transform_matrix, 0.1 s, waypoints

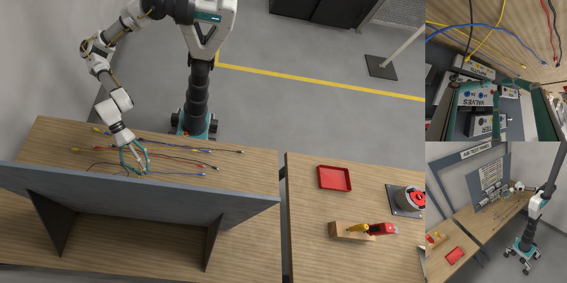R 594 -173 957, 56 54 -62, -40 84 37, 26, tips 0 -19 199, 17 10 200, -16 10 199. Base. Camera 911 23 1964, -45 7 -89, -10 99 13
matrix: -0.725 -0.397 0.563 0.594 -0.038 0.839 0.543 -0.173 -0.688 0.372 -0.624 0.957; gripper: 0.026; thumb: 0.000 -0.019 0.199; index: 0.017 0.010 0.200; middle: -0.016 0.010 0.199
base: 0.000 0.000 0.000

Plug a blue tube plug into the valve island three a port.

matrix: -0.719 -0.507 0.475 0.585 -0.145 0.778 0.611 -0.146 -0.680 0.371 -0.633 0.954; thumb: 0.000 -0.019 0.200; index: 0.017 0.010 0.199
base: 0.000 0.000 0.001
